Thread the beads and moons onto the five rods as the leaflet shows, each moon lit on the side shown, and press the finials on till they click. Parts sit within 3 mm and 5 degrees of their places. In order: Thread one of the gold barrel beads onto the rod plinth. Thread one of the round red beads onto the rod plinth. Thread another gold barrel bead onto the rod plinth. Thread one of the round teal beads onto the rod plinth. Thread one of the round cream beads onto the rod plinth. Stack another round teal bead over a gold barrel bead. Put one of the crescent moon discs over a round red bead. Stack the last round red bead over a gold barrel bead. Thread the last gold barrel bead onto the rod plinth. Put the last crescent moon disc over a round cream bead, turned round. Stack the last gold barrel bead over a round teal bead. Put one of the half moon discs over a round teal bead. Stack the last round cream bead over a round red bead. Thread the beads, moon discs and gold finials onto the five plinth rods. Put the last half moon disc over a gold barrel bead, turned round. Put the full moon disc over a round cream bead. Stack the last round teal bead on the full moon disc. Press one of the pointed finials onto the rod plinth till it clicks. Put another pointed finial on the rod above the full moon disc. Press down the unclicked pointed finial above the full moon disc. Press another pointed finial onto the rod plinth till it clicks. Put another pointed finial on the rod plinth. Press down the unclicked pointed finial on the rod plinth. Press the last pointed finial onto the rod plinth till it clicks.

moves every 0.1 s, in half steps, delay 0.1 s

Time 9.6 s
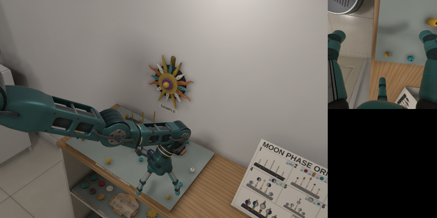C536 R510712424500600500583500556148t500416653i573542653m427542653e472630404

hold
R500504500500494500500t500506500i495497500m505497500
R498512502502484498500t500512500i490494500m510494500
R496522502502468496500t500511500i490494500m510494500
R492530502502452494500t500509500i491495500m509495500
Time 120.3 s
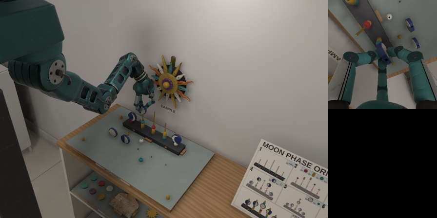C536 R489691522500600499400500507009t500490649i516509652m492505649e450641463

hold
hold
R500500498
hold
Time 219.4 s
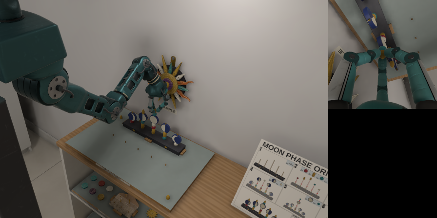C536 R503690514500600500400500499009t500487651i511507652m489506652e457653458

R500516500t500510495i485491491m515491491
R500520500t500512494i483490489m516491490
R500524500498500502500
R500528500
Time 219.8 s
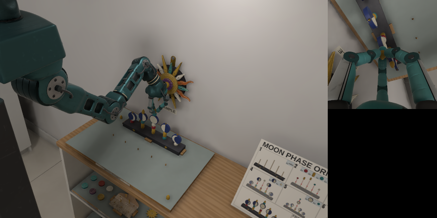C536 R503691514501600501400501499009t500487651i511507651m489506651e457653458

R502530500
R502502502
R502502502498500502500
Rm517490490
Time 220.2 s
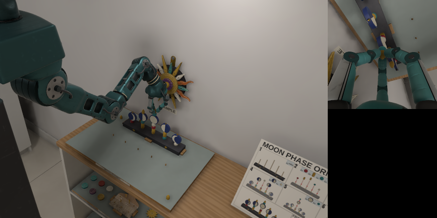C536 R503690514500600500400500499009t500488651i511507651m489506651e457653458

hold
hold
hold
hold
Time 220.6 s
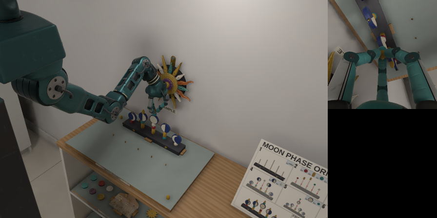C536 R503690514500600500400500498009t500488651i511507651m490506651e457653458

R502504500t500507497i490494495m510495495
Rt500501500i499499500m501499500
R502504500t500499500i501500500m499500500
R502500500t500498500i501501500m499501500
R500486500t500498499i501501499m499501499
R498472502t500497499i502501499m498501499
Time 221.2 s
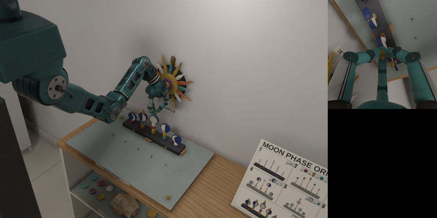C536 R503690514500600500400500499013t500485652i513508652m488507652e457653458

R485468513500498500500t500496500i504502500m495503500
R467474526500496500500t500495501i504502501
R446480543500494500500i503502501m496502501
R429482556500492500500i502501501
